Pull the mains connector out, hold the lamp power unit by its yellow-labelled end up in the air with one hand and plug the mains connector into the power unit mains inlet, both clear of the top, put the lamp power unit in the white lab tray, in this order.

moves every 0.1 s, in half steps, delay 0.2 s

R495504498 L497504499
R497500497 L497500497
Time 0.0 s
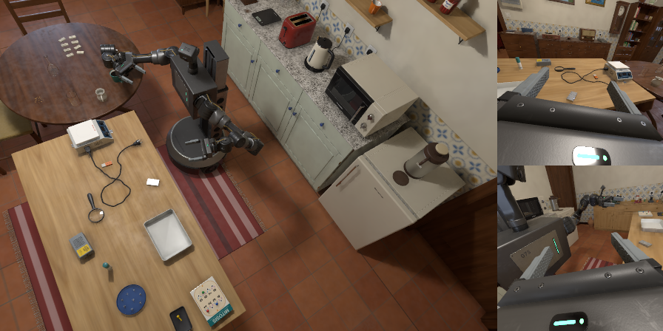C562 R386866581587507452453490413110e332911657 L468871459403507476477512596110e567913499

R497494497e499492498 L497496497e509500518
R497488497e501484497 L499488498e509492518
R497480497e501476497 L499480498e510486520
R497472499e501468497 L497472499e509478518
R497466499e499462498 L497468497e509470518
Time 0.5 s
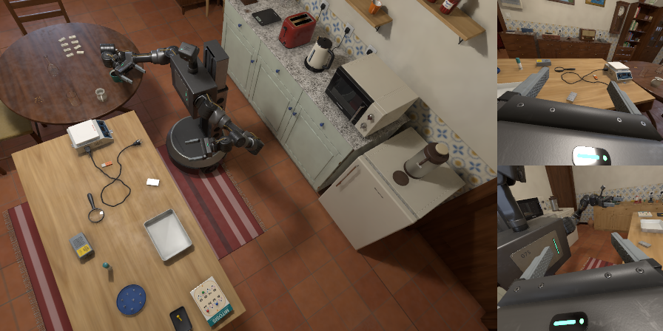C562 R386863581587507452453490413110e332909657 L468868459403507476476512596110e567910499

R497460497e499456498 L497460499e509466516
R497452497e499450496 L497452499e508462514
R497450497e500450494 L497450499e508460514
R495452498e500452496 L497454497e509460516
R495458498e500454496 L497458497e509464518
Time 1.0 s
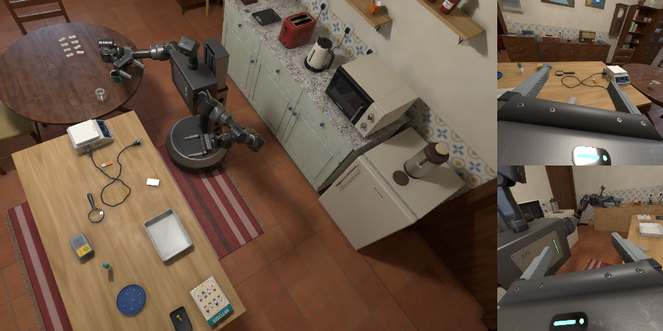C562 R387851581587507452453490413110e332898656 L468857459403507475476512596110e567899498

R497458497e499454498 L497458497e510464520
R497458497e499454498 L497458499e510464520
R497458497e499456498 L499458498e510464520
R497460497e501458497 L497460499e510466520
R497458497e501456497 L497460497e510464520
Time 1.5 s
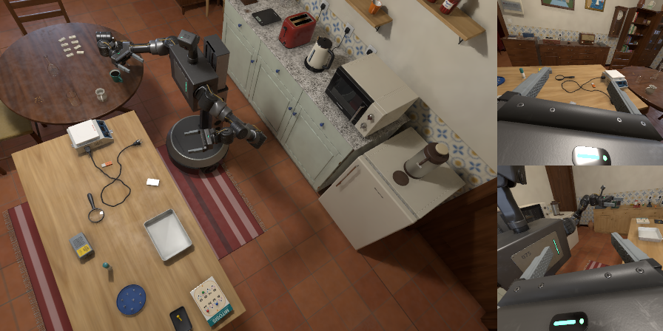C562 R386840581587507452453490413110e331886656 L468846459403507476476512596110e567888498

R497456497e501454497 L497458497e510464520
R495454498e499452498 L499456496e510462520
R495456498e499454498 L497456499e510464520
R497460497e501458497 L497460499e510466520
R497462497e501460497 L497462499e511466522
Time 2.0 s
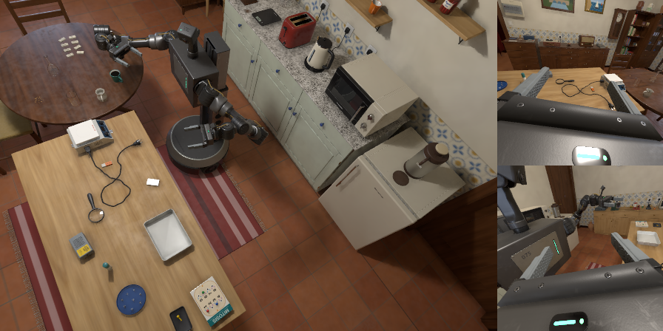C562 R386828581587507452453490413110e331874656 L468834459403507476476512596110e567876498

R497460497e501458497 L497460497e511466522
R495456498e499454498 L497456497e511462522
R497456497e499454498 L497458497e511464522
R496460495e499456498 L497460497e511466522
R496458495e501456497 L497458497e511466522
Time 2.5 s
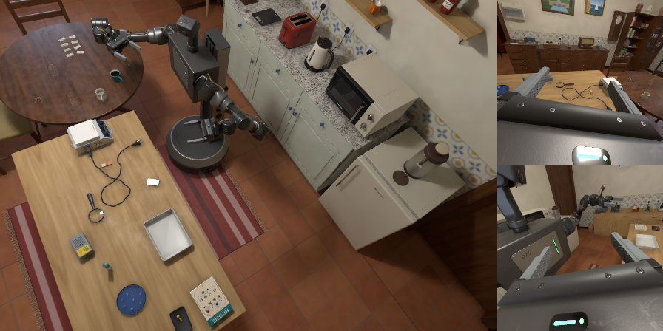C562 R386817581587507452453490413110e332863656 L468823459403507476476512596110e567865498

R495454498e500454496 L497454497e511462522
R495452498e501452497 L497452499e513460521
R497458497e501456497 L497456499e513464521
R497460497e501460497 L497462499e512468523
R497458497e501458497 L497460497e512468523
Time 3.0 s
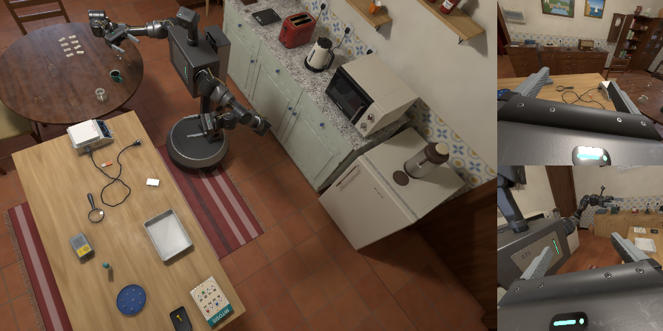C562 R386806581587507452453490413110e331852656 L468812459403507476476512596110e567853498

R494454496e501454497 L499456496e512464523
R494456496e499454498 L499454496e513462523
R497460497e501460497 L497460497e513468523
R497464497e501464497 L495466498e512472523
R494458496e501458497 L495460498e511468522
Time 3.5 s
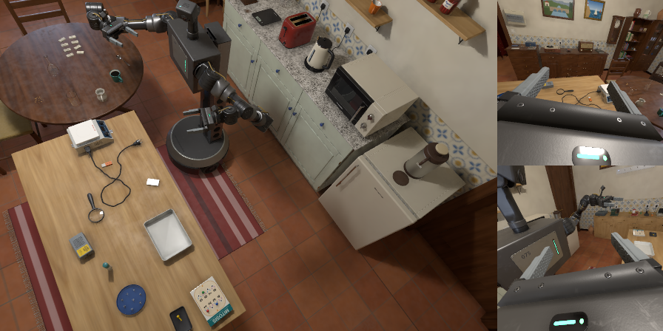C562 R387795581587507452453490413110e331841656 L468800459403507476476512596110e567842498

R494458496e501456497 L497458497e512466523
R497454497e501454497 L499454498e513464523
R497458497e501458497 L499458498e514466524
R497460497e501460497 L497462497e514468524
R494464496e502462499 L497464497e512470525
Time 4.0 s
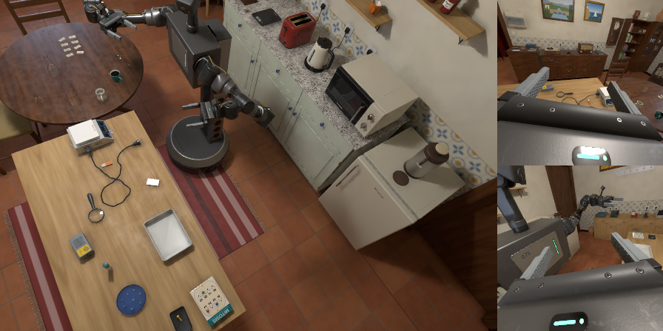C562 R387784581587507452453490413110e331829656 L468789459403507476476512596110e566831498

R494468496e503464501 L497468497e514472529
R494474496e503472501 L497474497e514480529
R497482497e502482499 L497482497e516488528
R497490497 L497492497
R494496496
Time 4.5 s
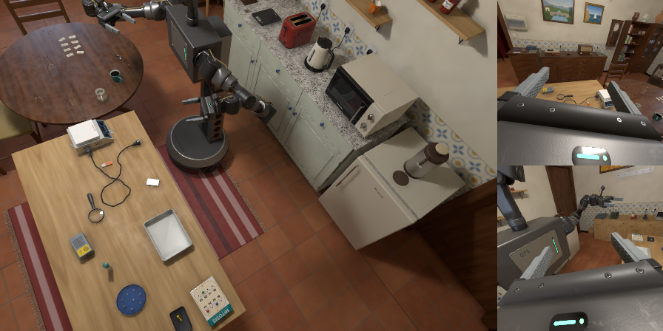C562 R387776581587507452453490413110e332821657 L468782459403507476476512596110e567823499

hold
hold
hold
hold
B500500503
B500500508
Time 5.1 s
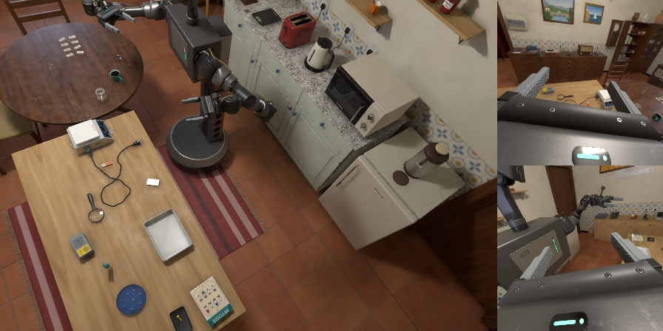C562 R386775581587507452453490413110e332820657 L468781459403507475476512596110e567822498

B500500517
B500500525
R498500494 L500502496 B500500534
B500500541
L501502497 B500500549
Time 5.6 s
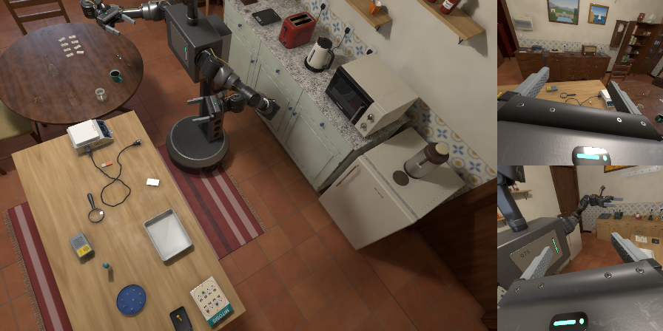C562 R389775575590507458458490410110e329820647 L478781459405507469470512595110e574822505

R496502495 B500500555
B500500562
B500500568
L499502496 B500500573
R499502494 B500500578
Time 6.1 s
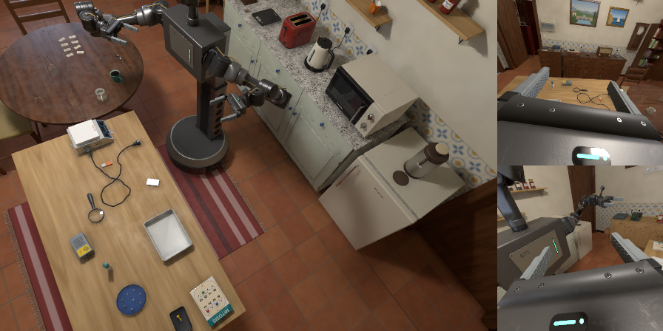C562 R399775559597507477478490403110e326820617 L510781463413507450451512587110e595822528

B500501581
B501501584
B502501590
L499496522 B501501588
B499501587
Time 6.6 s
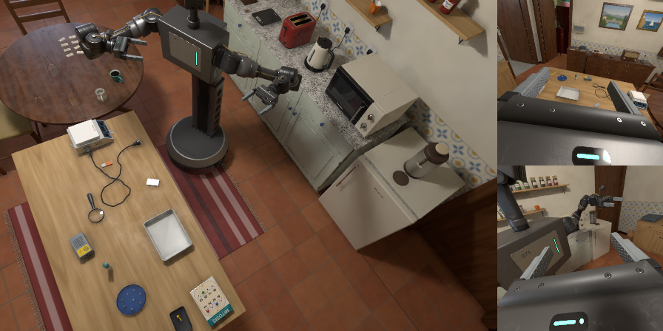C562 R419776536600507506507491401110e331822575 L553782477432508427428511569110e614823570

B499501587
R503502499 B500501584
B500501583
B500501582
B500501578
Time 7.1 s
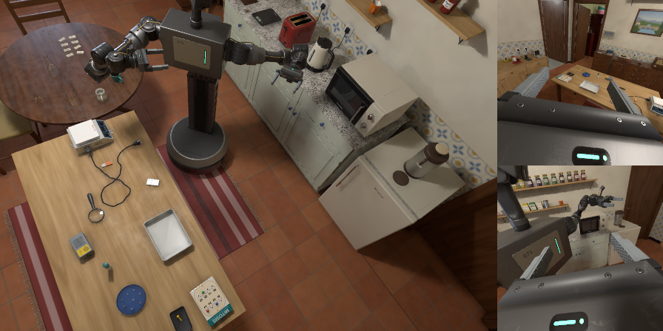C562 R446775528593508537537490408110e350822534 L592782513457506410411512543110e621823617

B500501575
B499501571
L483498479 B499501565
B500501559
B501501551
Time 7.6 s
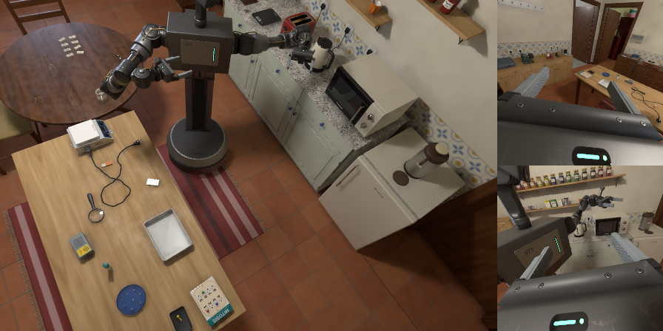C562 R467775523580506559560490420110e373822506 L612781547482507402403512519110e618821653

R508502503 L508506503 B500501544
L503504503 B500501536
B499501529
B499501521
L487498490 B499501513
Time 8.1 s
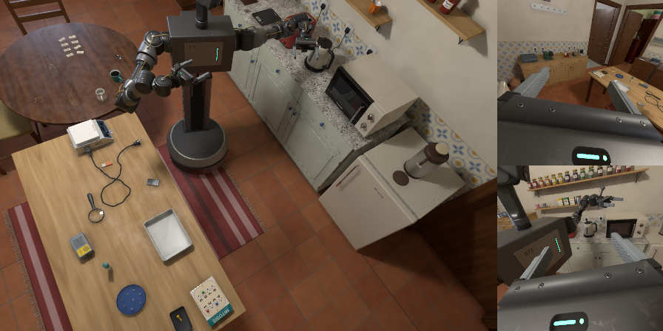C562 R484775524570507571571490431110e391822492 L623781569497507400401512504110e609822675

R484506482 L483498480
B503501500
L481496471 B509501497
B515501495
R503506488 B521501491
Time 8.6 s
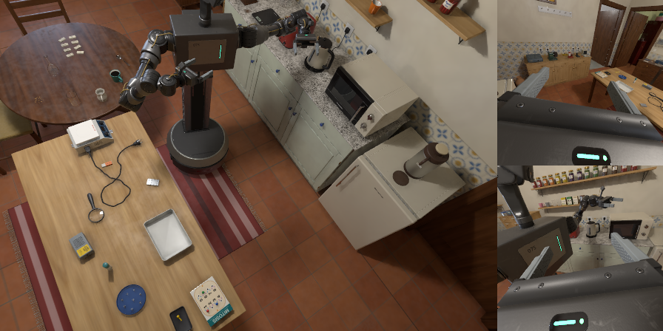C562 R485775523568507573573489433110e391823489 L623781572500506400401512501110e610821676

B527500488
B532500484
R501506487 B538500483
B544499483
B549499480
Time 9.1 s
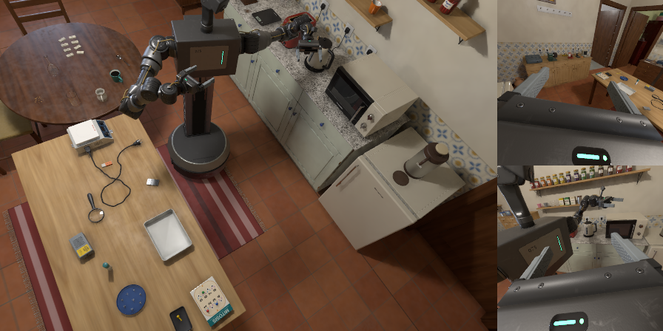C562 R488774509569507572572489432110e394823476 L628781557499506400401512502110e614820660

L498502481 B553498480
L500502487 B558498481
B562498483
B566498485
B569498484
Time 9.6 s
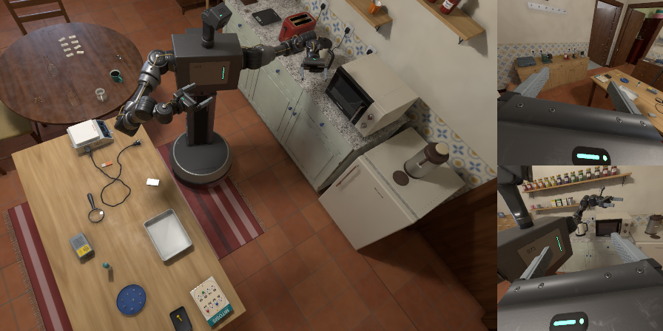C562 R486776476573506568569490428110e397823452 L627780517494508401401513507110e622822628

R537492534 L538512533 B571498484
L528512520 B573497484
R500504494 B576497481
B578497483
B579497486
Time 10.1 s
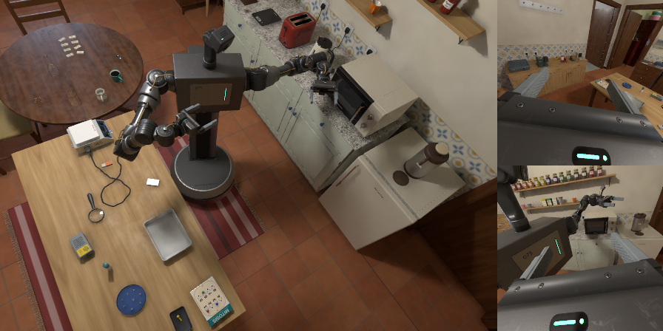C562 R494774446576508564565490425110e400821420 L637782477488506401401511513110e629824586

B577498487
B578498488
B577498488
B576498487
B575498488
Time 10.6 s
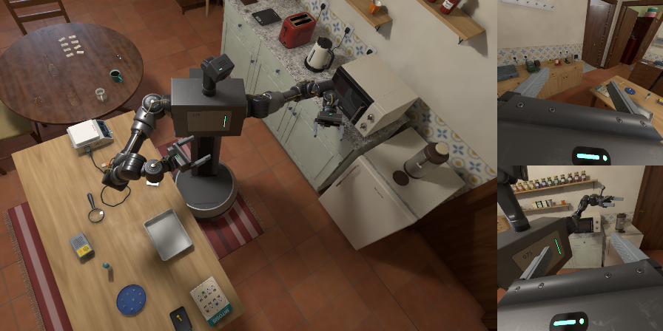C562 R491775404580507560560490421110e399822385 L636781427482507402402512518110e637824537

B572498488
B571498488
B568499490
B565499490
B561499489
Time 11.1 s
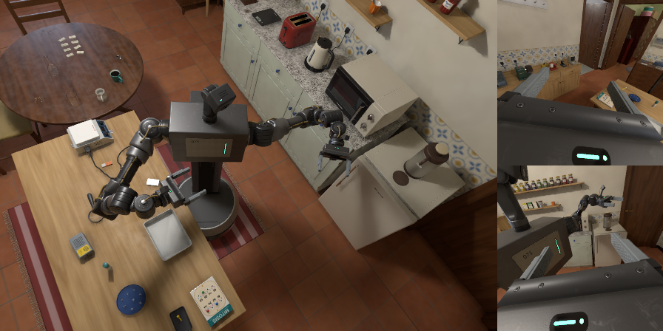C562 R488775366583507556556490418110e396822353 L634781382478507403403512523110e641824493

B558499489
B553499491
B547499492
B543499493
B538499495
